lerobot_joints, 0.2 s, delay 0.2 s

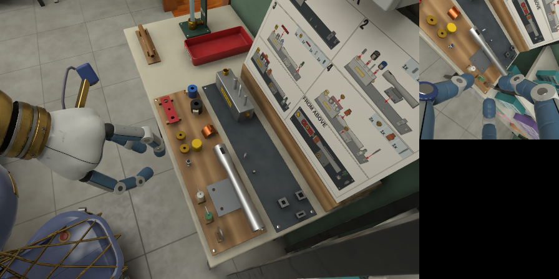R joints 32 0 10 135 23 4 35, 489 -162 238, 62 -21 -75, 7 -94 32, 33, tips 0 -30 147, 19 11 147, -19 11 147. Torso joints 542. Base. Camera 468 -354 593, 30 40 -87, 82 -57 2
{"j1.pos": 31.6, "j2.pos": 0.5, "j3.pos": 10.0, "j4.pos": 134.6, "j5.pos": 23.2, "j6.pos": 4.3, "j7.pos": 35.3, "grip.pos": 24, "thumb_x.pos": 0.0, "thumb_y.pos": -30.0, "thumb_z.pos": 146.8, "index_x.pos": 19.1, "index_y.pos": 11.2, "index_z.pos": 147.0, "middle_x.pos": -19.1, "middle_y.pos": 11.2, "middle_z.pos": 147.0, "t1.pos": 542.1, "forward.pos": 0.0, "left.pos": 0.0, "turn_left.pos": 0.0}

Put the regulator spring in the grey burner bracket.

{"j1.pos": 9.8, "j2.pos": 8.8, "j3.pos": -6.3, "j4.pos": 134.1, "j5.pos": 7.2, "j6.pos": 22.7, "j7.pos": 33.1, "grip.pos": 16, "thumb_x.pos": 0.0, "thumb_y.pos": -22.0, "thumb_z.pos": 145.3, "index_x.pos": 15.3, "index_y.pos": 9.3, "index_z.pos": 145.8, "middle_x.pos": -15.2, "middle_y.pos": 9.3, "middle_z.pos": 145.8, "t1.pos": 542.6, "forward.pos": 0.0, "left.pos": 0.0, "turn_left.pos": 0.0}
